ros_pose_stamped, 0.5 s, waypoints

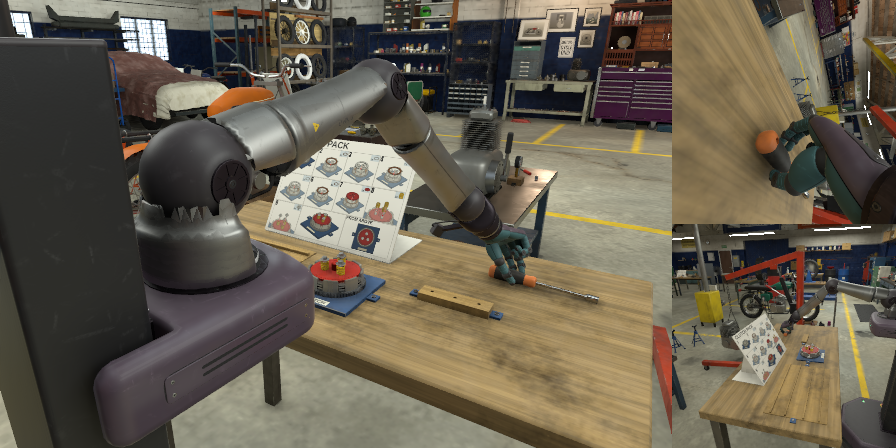R 782 -132 14, 4 -50 -87, 100 7 1, 37, tips 15 21 124, 24 73 125, 6 73 125, -10 40 66, -22 39 59. Base. Camera -222 -419 489, 73 59 -34, 63 -78 0
pose: {position: {x: 0.7819, y: -0.1319, z: 0.0142}, orientation: {x: 0.658, y: 0.707, z: -0.175, w: 0.192}}
gripper: {position: 0.0372}
thumb: {thumb_x: 0.0154, thumb_y: 0.0207, thumb_z: 0.1243}
index: {index_x: 0.0236, index_y: 0.0728, index_z: 0.1254}
middle: {middle_x: 0.0062, middle_y: 0.0731, middle_z: 0.1252}
ring: {ring_x: -0.0100, ring_y: 0.0400, ring_z: 0.0663}
little: {little_x: -0.0215, little_y: 0.0394, little_z: 0.0592}
base: {forward: 0.0000, left: 0.0000, turn_left: 0.000}

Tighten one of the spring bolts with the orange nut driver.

pose: {position: {x: 0.7819, y: -0.1320, z: 0.0143}, orientation: {x: 0.658, y: 0.707, z: -0.175, w: 0.192}}
gripper: {position: 0.0249}
thumb: {thumb_x: 0.0154, thumb_y: 0.0225, thumb_z: 0.1245}
index: {index_x: 0.0236, index_y: 0.0632, index_z: 0.1255}
middle: {middle_x: 0.0062, middle_y: 0.0635, middle_z: 0.1253}
ring: {ring_x: -0.0094, ring_y: 0.0400, ring_z: 0.0659}
little: {little_x: -0.0213, little_y: 0.0394, little_z: 0.0592}
